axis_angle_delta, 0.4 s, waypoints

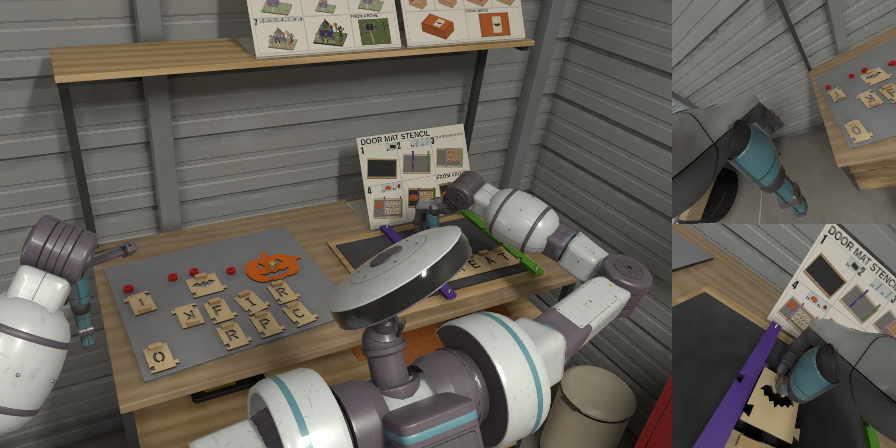R 747 -509 64, 0 0 -100, 100 -2 0, 6, tips 21 47 153, 29 73 154, 6 74 154. L 455 476 303, 0 1 -100, -97 -26 0, 119, tips 21 14 152, 30 -130 154, 6 -130 154. Base. Camera -449 439 1021, 75 -40 -53, -44 -90 6

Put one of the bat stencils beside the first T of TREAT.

right position: -0.2 0.1 -0.1; rotation: -0.86 -0.33 -0.38 0.1; gripper: 0.0; thumb: 0.3 2.4 -1.0; index: 0.0 -1.5 -0.6; middle: 0.0 -0.9 -0.4
left position: 0.0 0.0 0.0
base: 0.0 0.0 0.0
